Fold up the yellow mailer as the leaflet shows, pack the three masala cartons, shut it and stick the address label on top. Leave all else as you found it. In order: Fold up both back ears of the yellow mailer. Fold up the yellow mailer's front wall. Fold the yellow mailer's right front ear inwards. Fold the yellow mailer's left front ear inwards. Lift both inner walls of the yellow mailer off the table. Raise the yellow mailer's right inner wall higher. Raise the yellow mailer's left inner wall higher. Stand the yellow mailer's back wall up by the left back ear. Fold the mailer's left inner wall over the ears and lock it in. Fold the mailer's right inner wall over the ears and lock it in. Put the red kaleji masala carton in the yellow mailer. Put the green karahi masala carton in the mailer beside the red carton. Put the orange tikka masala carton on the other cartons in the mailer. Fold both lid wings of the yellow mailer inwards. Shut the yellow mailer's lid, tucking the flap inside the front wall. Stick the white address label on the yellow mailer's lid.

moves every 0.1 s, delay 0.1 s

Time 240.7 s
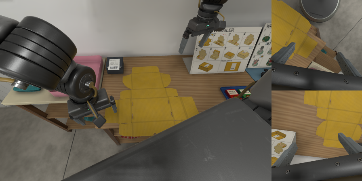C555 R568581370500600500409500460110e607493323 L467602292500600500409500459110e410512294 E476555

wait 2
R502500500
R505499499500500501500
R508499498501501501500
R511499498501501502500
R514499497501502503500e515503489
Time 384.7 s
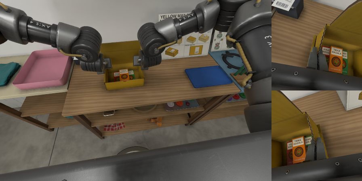C555 R509611377487567573599505513003e567530342 L456610369488567573598498517002e416526320 E492555

R499512491515496506500 L501514493515500502500e544505509
R499509492510497505509e486513502 L501511495511501501500e537507506
R498505495506497504500e491505500 L501507498506501500500e523504503
L500504499
hold
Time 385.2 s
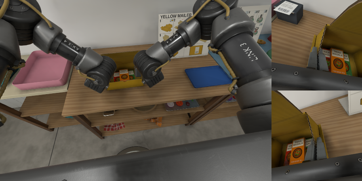C555 R509615375481552583598507518005e559535342 L457614367487553584599498517002e433527322 E492555

R499500499
hold
hold
hold
R499500499500500501520
hold
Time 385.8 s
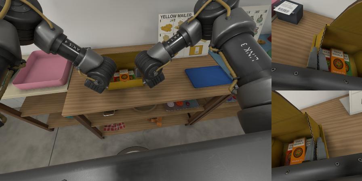C555 R509615375481552583598508517005e558535342 L456614367487553584599498517002e432527322 E492555

hold
hold
hold
hold
R500503496e495497499
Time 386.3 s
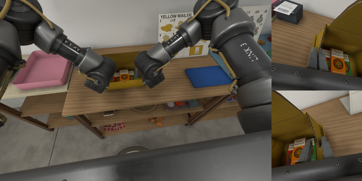C555 R509615374480552583598508518025e558535343 L457614367487553584599498517002e432527322 E492555

R501507489e478495497
R501510483e462493494
R501511479e449492490
R505506483499500499500e456487487
R513496490e478477490
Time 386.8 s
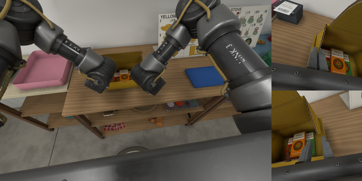C555 R510619366480553583598509519025e541532339 L457614367487553584599498516002e433527322 E492555

R524484497495502501500e520466495
R534475500490505503500
R531472502485509508500
R517475505481513513500e591482496
R504478507478516516500e573490492 L500501500
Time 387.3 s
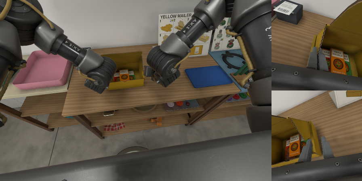C555 R522607367484568572597524500025e569516337 L456614367487553584599498517002e432528322 E492555

R498479508477518516500e554492490
R497479508477518516500e540491489
R497479508477518517500e533493489
R498479509478518517500
R497479509478518517500
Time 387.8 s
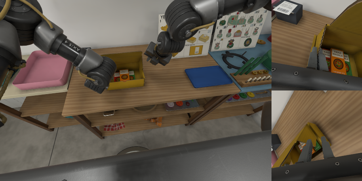C555 R522597371481585549583541461025e590512332 L457614367487553584599498516002e432527322 E492555

R497479508477518517500
R496479507477518517500
R496479507477518516500
R496479508478518516500
R496477509478518516500
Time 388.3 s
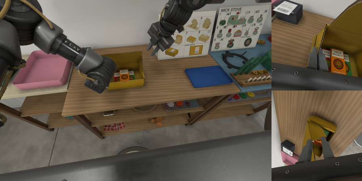C555 R520586375466592521552537423025e597514330 L457614367487553584599498516002e432527322 E492555

R496477509478518516500
R492477508478518516500
R485477508478518516500
R472481505482515514500
R456490499489509509500e477505511
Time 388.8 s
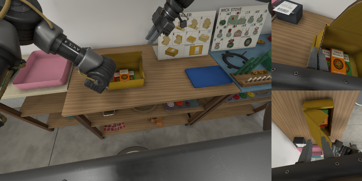C555 R511574379443582501515511402025e597519333 L456614367487553584599498516002e432527322 E492555

R444497495495504504500
R440500493
R448501493
R462502495
R477501497
